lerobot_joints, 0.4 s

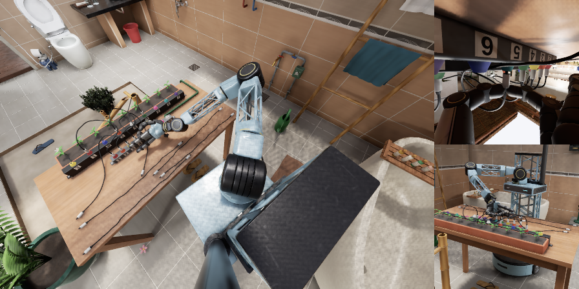R joints 51 85 61 126 -39 -26 -146, 699 235 84, 59 77 -22, -79 61 0, 3, tips 0 -16 157, 30 122 159, 0 10 159, -30 123 158. Torso joints 497. Base. Camera -8 163 831, 39 -30 -87, -61 -79 0
{"j1.pos": 51.5, "j2.pos": 85.0, "j3.pos": 60.9, "j4.pos": 126.3, "j5.pos": -39.5, "j6.pos": -26.4, "j7.pos": -146.3, "grip.pos": 2, "thumb_x.pos": 0.0, "thumb_y.pos": -15.9, "thumb_z.pos": 157.1, "index_x.pos": 30.3, "index_y.pos": 122.3, "index_z.pos": 158.9, "middle_x.pos": 0.0, "middle_y.pos": 10.0, "middle_z.pos": 158.9, "ring_x.pos": -30.3, "ring_y.pos": 123.1, "ring_z.pos": 158.5, "t1.pos": 496.8, "forward.pos": 0.0, "left.pos": 0.0, "turn_left.pos": 0.0}

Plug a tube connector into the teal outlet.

{"j1.pos": 51.9, "j2.pos": 86.1, "j3.pos": 60.2, "j4.pos": 126.0, "j5.pos": -40.7, "j6.pos": -26.2, "j7.pos": -146.3, "grip.pos": 0, "thumb_x.pos": 0.0, "thumb_y.pos": 7.2, "thumb_z.pos": 141.2, "index_x.pos": 30.3, "index_y.pos": 109.8, "index_z.pos": 168.5, "middle_x.pos": 0.0, "middle_y.pos": -23.6, "middle_z.pos": 131.6, "ring_x.pos": -30.3, "ring_y.pos": 109.7, "ring_z.pos": 169.1, "t1.pos": 496.5, "forward.pos": 0.0, "left.pos": 0.0, "turn_left.pos": 0.0}
